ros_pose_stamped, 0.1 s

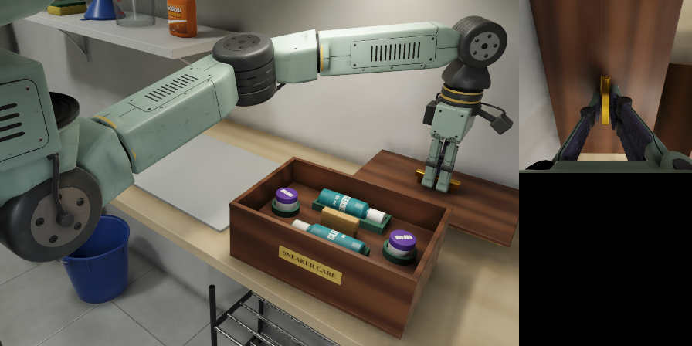R 803 -296 86, 0 0 -100, -100 -3 0, 13. Base. Camera 72 -437 462, 69 53 -49, 62 -79 3
pose: {position: {x: 0.8032, y: -0.2959, z: 0.0860}, orientation: {x: 0.718, y: -0.696, z: 0.001, w: 0.000}}
gripper: {position: 0.0130}
base: {forward: 0.0000, left: 0.0000, turn_left: 0.000}

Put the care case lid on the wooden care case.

pose: {position: {x: 0.8013, y: -0.2948, z: 0.1291}, orientation: {x: 0.718, y: -0.696, z: 0.002, w: 0.000}}
gripper: {position: 0.0000}
base: {forward: 0.0000, left: -0.0001, turn_left: 0.000}
